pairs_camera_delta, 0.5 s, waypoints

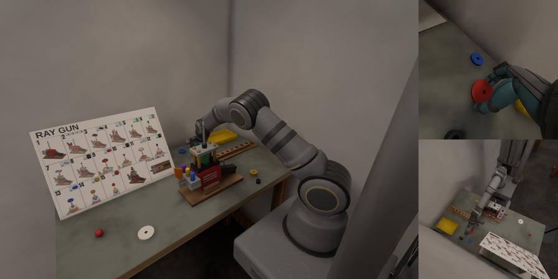R -61 68 977, 4 89 46, -37 -41 84, 51, tips 12 7 105, 20 71 105, 5 71 105. Base. Camera 507, -3 -89 -45

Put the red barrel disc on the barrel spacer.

position x=+0 y=-50 z=-38 rotation rx=+0.1 ry=-0.6 rz=-0.4 grip=-15 thumb thumb_x=+1 thumb_y=+13 thumb_z=-1 index index_x=-1 index_y=-6 index_z=+0 middle middle_x=+0 middle_y=-7 middle_z=-1 | base forward=+0 left=+0 turn_left=+0.0
